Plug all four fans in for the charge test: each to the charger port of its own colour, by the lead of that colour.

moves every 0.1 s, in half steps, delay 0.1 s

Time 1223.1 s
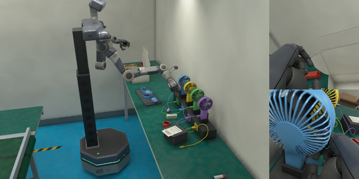C526 R579735720544590497518488402001t517535607i519558608m506546562r490543556l478541551e477698727 L469690891546588494423536448017t517475606i517430608m506456574r490459566l479461560e406712836

R509498502
hold
hold
hold
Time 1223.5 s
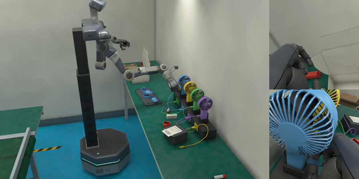C526 R580735720544590497518488402001t516535607i519558608m506546562r490543556l478541551e477698727 L469690891546588494423536448017t517475606i517430608m506456574r490459566l479461560e406712836

hold
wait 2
R507498502500498500500t505526480i505477482
Rt506527479i506476481
R509496502499498498500
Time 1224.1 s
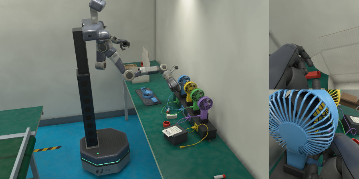C526 R580735720543590497518488402001t516535606i519558608m506546562r490543556l478541551e477698727 L469690891546588494423536448017t517475606i517430608m506456574r490459566l479461560e406712836

R509496502499496498500t506527479i506475480
R511496503
hold
hold
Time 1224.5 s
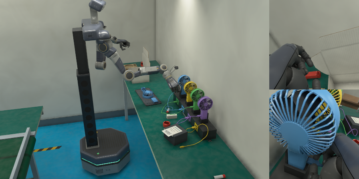C526 R581736720544590497520488403001t516536606i518558608m506546562r490543556l478541551e477697727 L469690891546588494423536448017t517475606i517430608m506456574r490459566l479461560e406712837

hold
R511494501502498499500
R511494503
R513494502499496498500
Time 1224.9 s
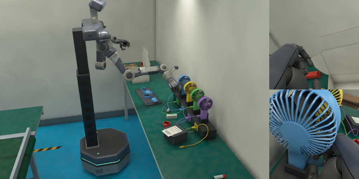C526 R581736720543590498520488403001t516536606i518558608m506546562r490543556l478541551e477697727 L469690891546588494423536448017t517475606i517430608m506456574r490459566l479461560e406712837

R516494504
hold
hold
R514494504
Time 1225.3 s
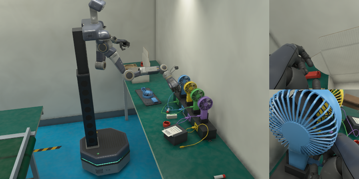C526 R581736720544590498521488403001t516536606i518558608m506546562r490543556l478541551e477697727 L469690891546588494423537448017t517475606i517430608m506456574r490459566l479461560e406712836

R516494504
hold
hold
R507496502t505521486i505480486
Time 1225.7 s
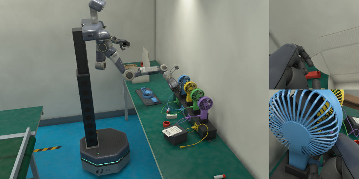C526 R581736720543590498521488403001t516536606i518558608m506546562r490543556l478541551e478697727 L469690891546588494423537448017t517475606i517430608m506456574r490459566l479461560e406712836

R500498500500500500500t501508496i501492496
R498498499t500499500i500501500
Rt500498500i500502500
R491492498t500496500i499503500
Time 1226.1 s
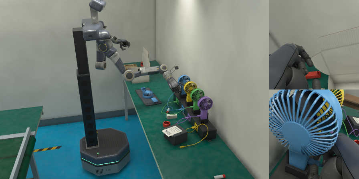C526 R581736720544590498521488403002t515535606i518559608m506546562r490543556l478541551e477698727 L470690892546589494423536448017t517475606i517430608m506456574r490459566l479461560e406712837

R482484497t500495501i499504500
R473478493t501493501i499507499m500499505r500498504l500500503
R467472493t501495500m500499506r500499504l500499503
R467472493i500503499m500498508r500498507l501498506
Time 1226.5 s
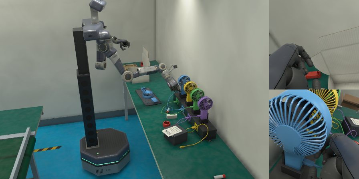C526 R577731719544590498521488403013t516527607i517566608m506545566r490542559l478541553e473700726 L470690892546588494423536448017t517475606i517430608m506456574r490459566l479461560e406712836

R471476494t501500499m500499507r500499504l500499504
R482486497r500500503l500500503
Rm500500503r500500502l500500502
R498500501r500500502
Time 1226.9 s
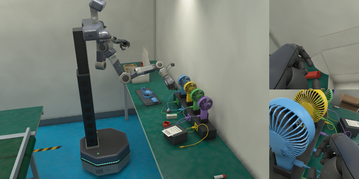C526 R573728718544590498521488403013t517527606i518567607m506543573r490541563l478540557e470702725 L470690891546588494423536448017t517475606i517430608m506456574r490459566l479461560e406712836

Rm500500501r500500502
Rr500500502l500500501
Rr500499501
Rt500498500i500502500
R491496492509494504500t500497500i499503500
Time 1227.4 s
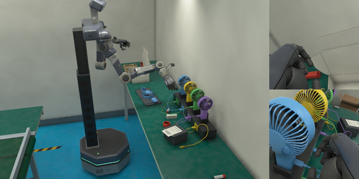C526 R573728718543590498521488403013t517527606i518567607m506543574r490541566l478540559e470702725 L470690891546588494423536448017t517475606i517430608m506456574r490459566l479461560e406712836

R483490484524484510500i499502500l501499501e485502477
R474484474525472514500t499495500i499504500
R466480468516462512500t500498500i500502500
R463486465510456512500t499494500i499506500
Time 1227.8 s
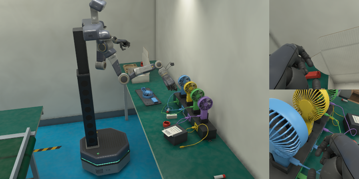C526 R569726715535592517536503407019t517523606i517571607m506543574r490540566l479539560e465703721 L470690891546588494423536448017t517475606i517430608m506456574r490459566l479461560e406712836

R465492464506456515500t500498500i500502500
R468504468502456516500t499493502i499507501
R470512467502456516500t500497500i500502500
R470522467501456518500t499493505i499507505
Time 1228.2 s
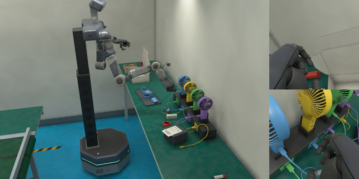C526 R561726708517594530564513424027t516517607i516576608m506543574r490540566l479539560e461703715 L470690891546588494423536448017t517475606i517430608m506456574r490459566l479461560e406712836

R472528468500456521500t500498502i500502502
R473534470500456521500t499495505i499505505
R473538470497456520500
R478536473497460518500t499497503e510482470
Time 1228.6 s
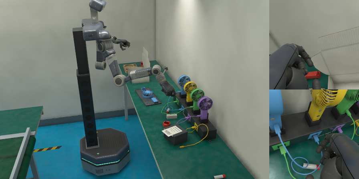C526 R554733701492594532582524449035t516513611i515582613m506543574r490540566l479539560e462700710 L470690891546588494423536448017t517475606i517430608m506456574r490459566l479461560e406712836

R481532478496466516500e511482474
R483526484495474512500
R487518489496480509500
R492510494497488505500
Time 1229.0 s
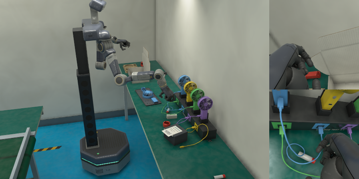C526 R550740697475593525589533468038t515511613i515583614m506543574r490540566l479539560e464697706 L470690891546588494423536448017t517475606i517430608m506456574r490459566l479461560e406712837

hold
hold
hold
hold
R497512503
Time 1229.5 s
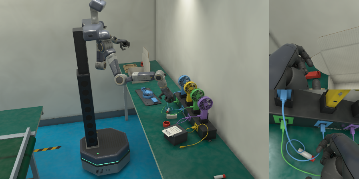C526 R549741696473593524590534471038t515511613i515583614m506543574r490540566l479539560e464697706 L470690891546588494423536448017t517475606i517430608m506456574r490459566l479461560e406712837

R494528508
R493542510
R494548510
R494548508
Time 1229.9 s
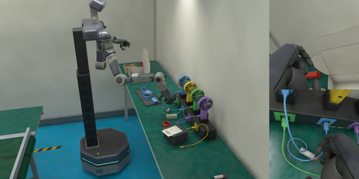C526 R548748697472593524590534471038t515511613i515583614m506543574r490540566l479539560e463699708 L470690891546588494423536448017t517475606i517430608m506456574r490459566l479461560e406712837

R497540503
R496530501
R498518501
R498510501
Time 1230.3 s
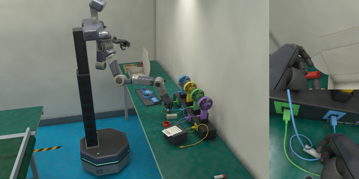C526 R548756698472593524590534471038t515511613i515583614m506543574r490540566l479539560e462700709 L470690891546588494423536448017t517475606i517430608m506456574r490459566l479461560e406712837

R498506501
R499504502
R499502502
R494500502
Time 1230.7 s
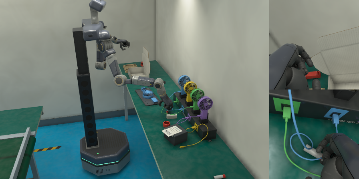C526 R548758698473593524590534471038t515511613i515583614m506543574r490540566l479539560e462700709 L470690891546588494423536448017t517475606i517430608m506456574r490459566l479461560e406712837

R490498503
R488498503i500500501
R487498504
R487498504
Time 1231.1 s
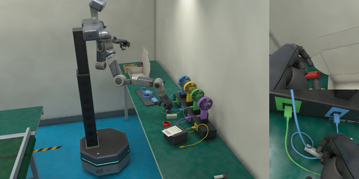C526 R547758699473593524590533471037t515511613i515582614m506543574r490540566l479539560e460701710 L470690891546588494423536448017t517475606i517430608m506456574r490459566l479461560e406712837

R487498504
R487498504
R487500504i500501500
R488500503
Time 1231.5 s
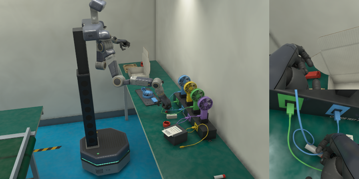C526 R544758699473593524590533471037t515511613i515583615m506543574r490540566l479539560e459702711 L470690891546588494423536448017t517475606i517430608m506456574r490459566l479461560e406712837

R492500502
hold
hold
hold
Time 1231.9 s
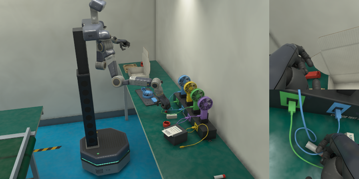C526 R543758700473593524590533471038t515511613i515583614m506543574r490540566l479539560e457703712 L470690891546588494423536448017t517475606i517430608m506456574r490459566l479461560e406712837

R500498500
R502496499
R502492499t500502499i500499499
R502482499t500505499i500495499m500500499l500500499
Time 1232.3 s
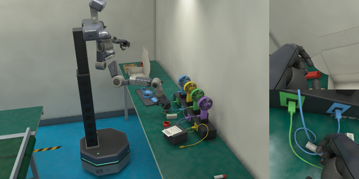C526 R543758700473593524590534471038t515511613i515583615m506543574r490540566l479539560e458703711 L470690891546588494423536448017t517475606i517430608m506456574r490459566l479461560e406712837

R502472499t501510499i501490499m500500497r500500497l500500497
R500458500t501503496i501498497m500500501r500501500l500501500
R500446500t500502500i500498499m500500499r500501499l500501499e504490484
R498442501t500496498i500503496m500500502r500500502l500500502
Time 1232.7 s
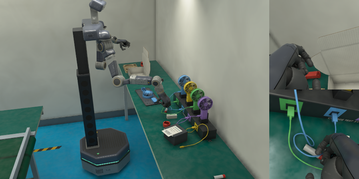C526 R544752699473593524590534471027t516518612i516576613m506543572r490540564l479539558e458702711 L470690891546588494423536448017t517475606i517430608m506456574r490459566l479461560e406712837

R498446501t500500496i500499496
R498466501
R498488501t500502497i500498498
Rt501504499i501496499l500500499
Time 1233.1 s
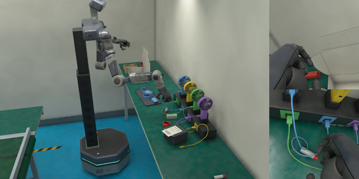C526 R544742699473593524590533471028t516517607i516577608m506543574r490540566l479539560e459700708 L470690891546588494423536448017t517475606i517430608m506456574r490459566l479461560e406712836

Rt501509498i501491497m500500497r500500497l500500498
R498500499t500501500i500500501m500501500r499500500l501500500
R493512491t500498500i500503501m500500501r500500501l500500501
R491528482i499505501l500500501
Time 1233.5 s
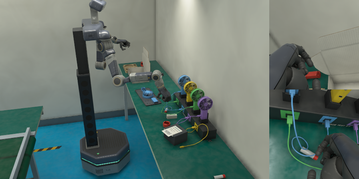C526 R544742699473593524590534471021t516522606i517572607m506544573r490540565l479539559e459700708 L470690891546588494423536448017t517475606i517430608m506456574r490459566l479461560e406712836

R487546475
R487556475
R491554482
R495544491
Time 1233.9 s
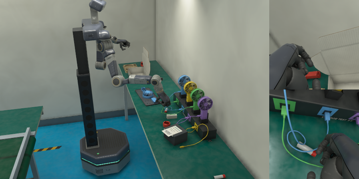C526 R542753694472593524590534471025t516519606i516575607m506543575r490540566l479539560e457702709 L470690891546588494423536448017t517475606i517430608m506456574r490459566l479461560e406712836

R497532497
R498520501
R499512502
R498508501
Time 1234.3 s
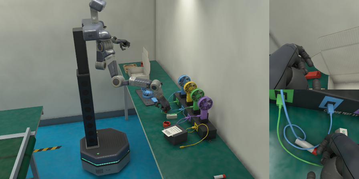C526 R542759693473593524590534471025t516519606i516576607m506543575r490540566l479539560e457702709 L470690891546588494423536448017t517475606i517430608m506456574r490459566l479461560e406712836

R498504501
hold
R498500501
R502500499i500500501
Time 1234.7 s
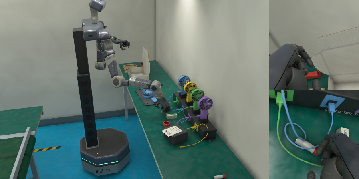C526 R542760693473593524590533471025t516519606i516575607m506543575r490540566l479539560e457702710 L470690891546588494423536448017t517475606i517430608m506456574r490459566l479461560e406712836

R504500499
R504500499
R504500499
hold
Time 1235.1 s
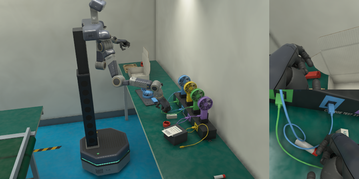C526 R543760693473593524590533471025t516519606i516574607m506543575r490540566l479539560e458701709 L470690891546588494423536448017t517475606i517430608m506456574r490459566l479461560e406712836

R500500500i500502501
hold
Ri499503501
hold
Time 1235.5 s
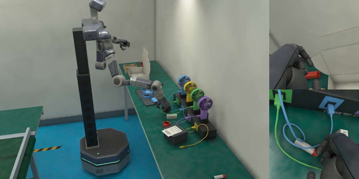C526 R543760692473593524590533471025t516519606i517574607m506543575r490540566l479539560e459701709 L470690891546588494423536448017t517475606i517430608m506456574r490459566l479461560e406712836

hold
hold
hold
hold
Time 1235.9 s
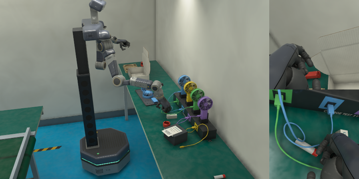C526 R543760692473593524590533471025t516519606i516575607m506543575r490540566l479539560e459701709 L470690891546588494423536448017t517475606i517430608m506456574r490459566l479461560e406712836

R500500500
R502500499i499502501
R504502499
hold
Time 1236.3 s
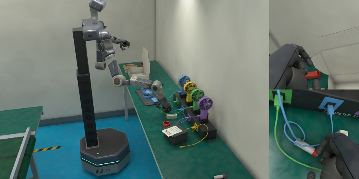C526 R544760692473593524590533471026t516519606i516576608m506543575r490540566l479539560e459701709 L470690891546588494423536448017t517475606i517430608m506456574r490459566l479461560e406712836

R500498500
R498496501
R498494501
R498490501
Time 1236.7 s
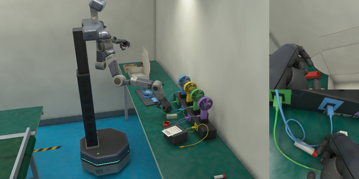C526 R544760692473593524590534471026t516519606i516577608m506543575r490540566l479539560e460700709 L470690891546588494423536448017t517475606i517430608m506456574r490459566l479461560e406712836

R496482501i500499500
R494474502i500499499
R494462500
R491450498
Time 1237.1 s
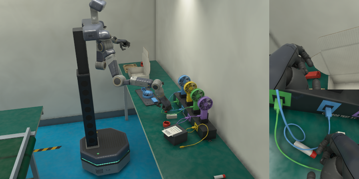C526 R544757692473593524590533471026t516519606i516576608m506543575r490540566l479539560e459701708 L470690891546588494423536448017t517475606i517430608m506456574r490459566l479461560e406712836

R489438497e494496485
R486438496
R489460499
R496484501
